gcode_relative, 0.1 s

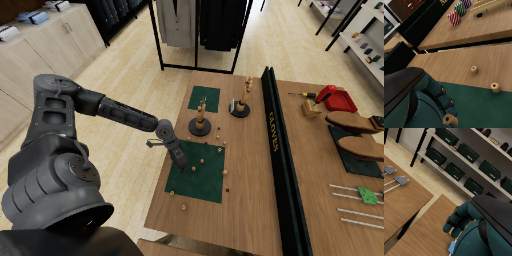R 422 -458 1123, 0 1 -100, 76 -65 0, 56, tips 15 11 124, 24 82 125, 6 82 125, -10 41 66. L 293 276 840, 1 0 -100, -2 100 0, 8, tips 15 -34 124, 24 -57 125, 6 -58 125, -10 -41 57. Base. Head 53 56. Camera 203 57 1521, 34 45 -83, 80 -60 0

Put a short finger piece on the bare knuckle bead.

T1 G91 G1 X0.0 Y0.0 Z0.0 A0.0 B0.0 C0.0 S55.7
T2 G91 G1 X18.3 Y3.1 Z15.1 A-0.3 B0.2 C3.1 S0.0
